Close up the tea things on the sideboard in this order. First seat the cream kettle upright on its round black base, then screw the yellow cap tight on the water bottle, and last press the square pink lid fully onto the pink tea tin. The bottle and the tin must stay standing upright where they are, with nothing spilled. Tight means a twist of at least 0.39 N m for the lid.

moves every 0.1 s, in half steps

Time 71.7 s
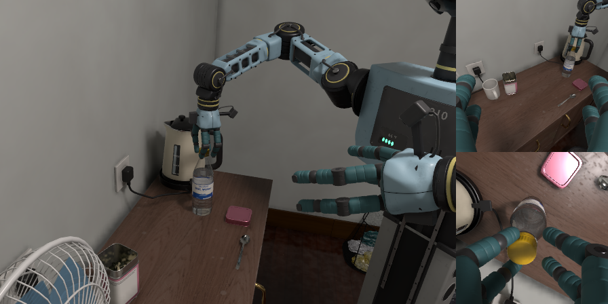C525 R492619502499600501541501409019t519482630i519517630m481517630r481483630e550542547 L539560362436535568573499569112t519566631i519434631m481434631r481566631e635587327

Rt499508498i500488496m500488496r500512497
Rt499503499i500494498m500494498r500506498
Rt499501500i500498500m500498500r500502500
Rt499499501i500500501m500502501r500499501
Ri500501501m500503502r500498502
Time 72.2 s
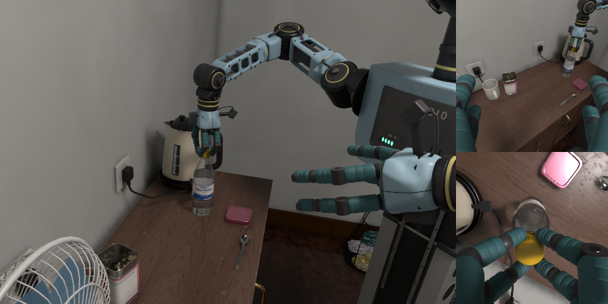C525 R492619502500600501541501409009t519487629i519512629m481510628r481490628e550543547 L539560363436535568573499569112t519566631i519434631m481434631r481566631e635587327

Rt499495502i500505501m500507502r500493502
Rt499491502i500510502m500511502r500488503
Rt499490502i500512502m500512502r500487503
Rt499490501r500487502
Rt499492501r500489502
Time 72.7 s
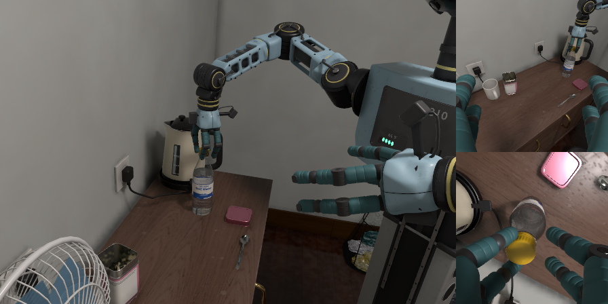C525 R492619502500600501541501409030t519477631i519523631m481523631r481479630e550543547 L539560362436535568573499569112t519566631i519434631m481434631r481566631e635587327

Ri500502500m500502500r500490501
Rr500492501
Rt498498501
Rt499499500i500499499m500498499r500497501
Rt499504499i500493498m500493498r500505499
